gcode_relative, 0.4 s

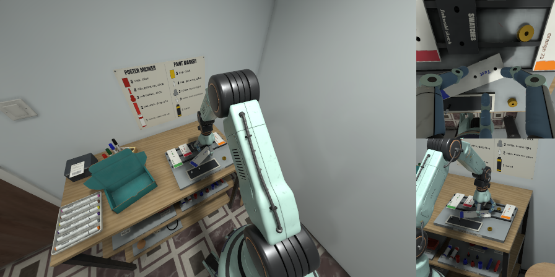R 477 -186 56, 0 -2 -100, -65 -76 1, 66, tips 0 -43 146, 34 20 146, -34 20 146. Base. Camera 36 159 713, 55 -45 -70, -63 -78 0

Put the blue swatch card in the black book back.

G91 G1 X7.5 Y-8.4 Z-0.7 A-0.8 B-0.4 C-5.2 S74.9
